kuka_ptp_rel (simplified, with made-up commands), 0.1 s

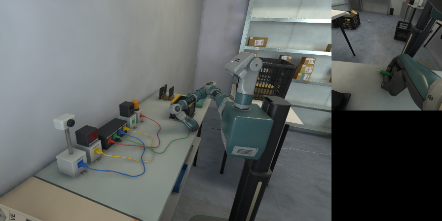R joints 109 81 -130 121 -73 108 78, 228 -367 -4, -23 -42 -88, -88 48 0, 3, tips 18 33 106, 18 58 107, 6 43 74, -10 40 66, -21 39 60. Torso joints 657. Base. Camera 326 812 630, 9 -92 -39, -99 -12 5

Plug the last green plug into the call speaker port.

GRIP(0.0)
